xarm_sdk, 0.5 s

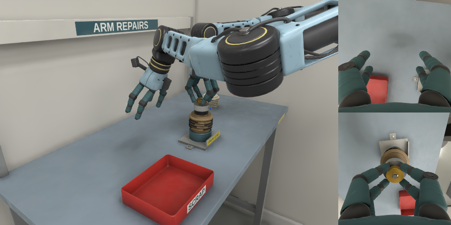R 506 88 162, 0 0 -100, -99 10 0, 20, tips 20 -17 129, 19 19 130, -19 18 130, -19 -19 130. L 603 283 174, 41 4 -91, 9 -100 0, 97, tips 19 57 131, 19 -57 131, -19 -57 131, -19 57 131. Base. Camera 129 825 438, 53 -76 -37, -82 -57 -1
right.set_servo_cartesian([505.9, 88.5, 161.9, 179.8, -0.2, -95.8])
right.set_gripper_position(149)
right.move_thumb(19.8, -17.1, 129.0)
right.move_index(18.6, 18.7, 130.3)
right.move_middle(-18.6, 18.1, 130.1)
right.move_ring(-18.6, -19.4, 130.3)
left.set_servo_cartesian([603.2, 282.9, 174.0, -180.0, -24.0, 5.1])
left.set_gripper_position(741)
left.move_thumb(18.6, 57.0, 131.2)
left.move_index(18.6, -56.7, 131.2)
left.move_middle(-18.6, -56.7, 131.2)
left.move_ring(-18.6, 56.6, 131.2)
base.move(0.0, 0.0, 0.0)

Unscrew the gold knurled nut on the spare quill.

right.set_servo_cartesian([505.4, 89.0, 161.2, 179.9, -0.3, -172.7])
right.set_gripper_position(204)
right.move_thumb(18.8, -20.9, 130.4)
right.move_index(18.6, 21.8, 131.3)
right.move_middle(-18.6, 21.6, 130.6)
right.move_ring(-18.6, -21.9, 130.9)
left.set_servo_cartesian([603.1, 283.0, 174.0, -180.0, -24.0, 5.1])
left.set_gripper_position(746)
left.move_thumb(18.6, 56.7, 131.3)
left.move_index(18.6, -57.1, 131.1)
left.move_middle(-18.6, -57.1, 131.1)
left.move_ring(-18.6, 57.0, 131.2)
